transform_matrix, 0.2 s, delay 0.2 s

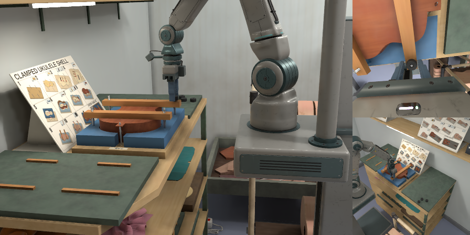R 412 -136 1009, 0 0 -100, -5 -100 0, 37. Base. Camera 104 1244 1346, 20 -94 -28, -98 -20 -4
matrix: 0.999 -0.049 -0.003 0.412 -0.049 -0.999 0.000 -0.136 -0.003 0.000 -1.000 1.009; gripper: 0.037
base: 0.000 0.000 0.000

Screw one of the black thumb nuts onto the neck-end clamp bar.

matrix: 0.947 0.322 -0.002 0.411 0.322 -0.947 -0.001 -0.137 -0.002 0.000 -1.000 1.009
